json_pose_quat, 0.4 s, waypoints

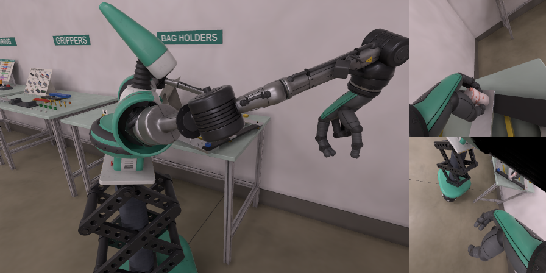R 472 -525 305, 6 -34 -94, -16 92 -35, 44, tips 15 17 124, 24 76 125, 6 77 126, -10 40 66, -22 39 60. L 520 249 62, 0 1 -100, -91 41 0, 24, tips 15 -28 124, 24 -67 125, 6 -66 125, -10 -43 56, -22 -42 51. Base. Camera 47 -897 545, 25 89 -38, 96 -28 -2
{"right": {"position": [0.472, -0.525, 0.305], "rotation": [0.018, -0.084, 0.981, -0.176], "gripper": 0.044, "thumb": [0.015, 0.017, 0.124], "index": [0.024, 0.076, 0.125], "middle": [0.006, 0.077, 0.126], "ring": [-0.010, 0.040, 0.066], "little": [-0.022, 0.039, 0.060]}, "left": {"position": [0.520, 0.249, 0.062], "rotation": [0.002, -0.543, 0.840, 0.003], "gripper": 0.024, "thumb": [0.015, -0.028, 0.124], "index": [0.024, -0.067, 0.125], "middle": [0.006, -0.066, 0.125], "ring": [-0.010, -0.043, 0.056], "little": [-0.022, -0.042, 0.051]}, "base": [0.000, 0.000, 0.000]}

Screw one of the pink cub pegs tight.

{"left": {"position": [0.519, 0.248, 0.062], "rotation": [0.002, -0.251, 0.968, -0.002], "gripper": 0.009, "thumb": [0.017, -0.053, 0.115], "index": [0.022, -0.054, 0.121], "middle": [0.006, -0.054, 0.120], "little": [-0.021, -0.041, 0.051]}}
